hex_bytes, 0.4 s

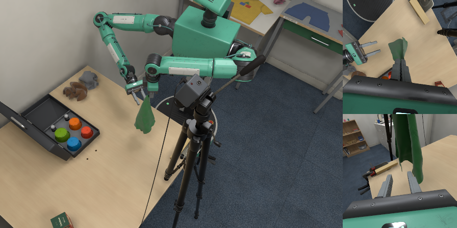R -43 1216 945, 47 31 -82, -87 0 -50, 37. L 8 1008 829, -1 100 0, 8 0 -100, 2. Base. Camera 1418, 9 81 58, 99 -11 0

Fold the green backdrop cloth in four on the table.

800800800800800800A988008008008028087FDFFF800800800
